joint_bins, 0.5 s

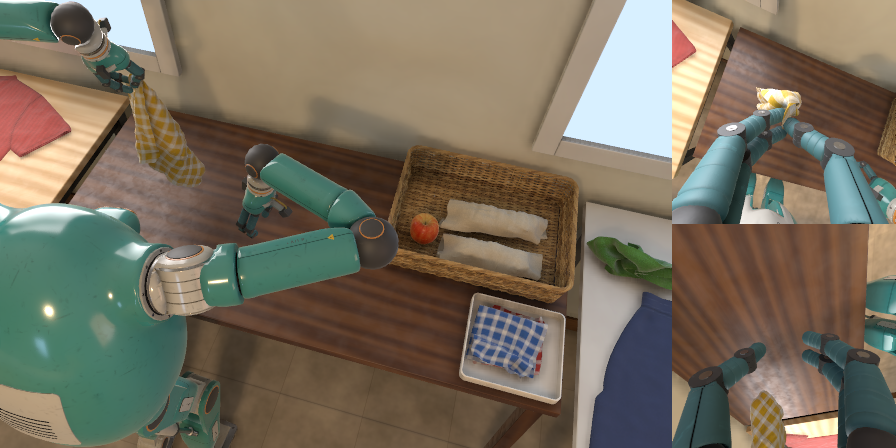R joints 70 85 -57 135 93 -76 -97, 343 -227 940, 4 16 -99, -96 28 0, 40, tips 0 -29 146, 12 28 146, -12 28 147. L joints 143 60 -95 109 -71 80 4, 444 84 1194, 40 1 -92, 28 -95 11, 0, tips 0 8 146, 12 -5 147, -12 -4 148. Torso joints 468. Base. Camera -381 -610 2050, 56 15 -81, 28 -96 2

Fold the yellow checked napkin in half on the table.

109 140 135 128 133 170 117 81 128 128 128 128 128 128 128 128 128 127 120 123 115 132 126 183 0 128 128 128 128 128 128 128 128 128 129 128 128 128
